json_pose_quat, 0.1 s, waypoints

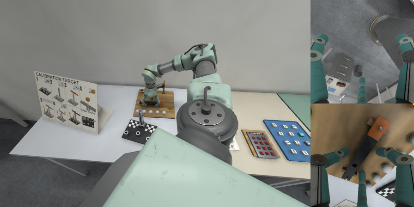R 374 -525 38, 0 0 -100, -46 89 0, 66, tips 0 -40 147, 35 20 147, -36 20 147. L 360 273 430, 0 0 -100, 0 -100 0, 142, tips 0 82 147, 71 -41 147, -71 -41 147. Base. Head -59 48. Camera 65 -68 646, 34 -57 -75, -86 -52 0
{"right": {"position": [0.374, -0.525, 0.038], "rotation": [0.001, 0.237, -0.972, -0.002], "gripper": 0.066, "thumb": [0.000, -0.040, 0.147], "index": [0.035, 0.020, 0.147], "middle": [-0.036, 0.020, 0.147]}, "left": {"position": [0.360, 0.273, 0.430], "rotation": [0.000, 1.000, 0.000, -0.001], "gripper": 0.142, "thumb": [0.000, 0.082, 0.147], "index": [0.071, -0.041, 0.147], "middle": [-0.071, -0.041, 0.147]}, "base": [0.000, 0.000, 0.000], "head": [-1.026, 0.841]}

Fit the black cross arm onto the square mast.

{"right": {"position": [0.374, -0.524, 0.028], "rotation": [0.001, 0.235, -0.972, -0.002], "gripper": 0.044, "thumb": [0.000, -0.027, 0.147], "index": [0.024, 0.014, 0.147], "middle": [-0.025, 0.014, 0.147]}, "left": {"rotation": [0.001, 1.000, 0.000, 0.000]}, "base": [0.000, 0.000, -0.001]}
